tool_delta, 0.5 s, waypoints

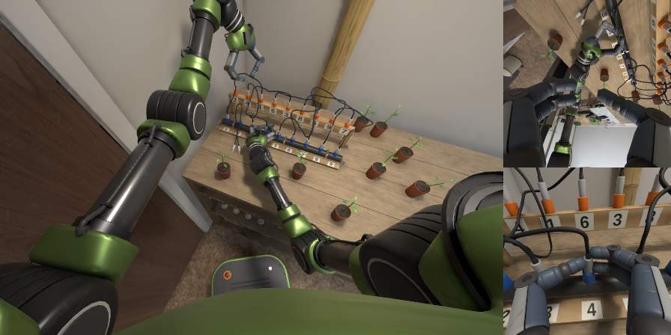R 70 669 619, 42 15 89, 91 -3 -42, 4, tips 0 -10 127, 12 11 130, -12 12 131. L -15 408 585, 14 91 -40, 85 10 51, 27, tips 0 23 129, 12 -22 131, -12 -21 130. Base. Camera 1610, 0 86 51, 100 0 0

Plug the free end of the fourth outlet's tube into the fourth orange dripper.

R501500500499500500516t500490502i500507500m500506500 L500500501500500500501t500500500i500500500m500500501 B500500500
